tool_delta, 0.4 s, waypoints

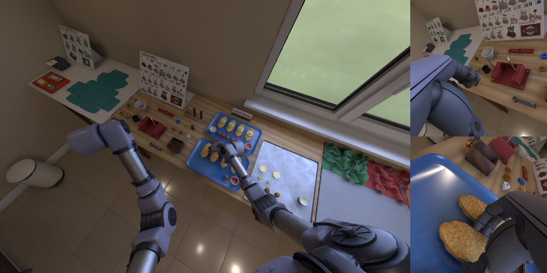R 71 885 346, 0 100 0, -87 0 49, 48, tips 15 15 125, 23 77 126, 5 77 125, -12 41 59, -27 39 54. L -340 523 270, 0 100 0, 42 0 -91, 96, tips 15 12 123, 26 -105 124, 5 -106 125, -16 -106 122, -40 -102 103. Base. Camera 913, 0 88 48, 100 0 0

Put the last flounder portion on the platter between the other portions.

R499498504500500500485t501506499i500497499m500498499r500500500l500500500 L500500500
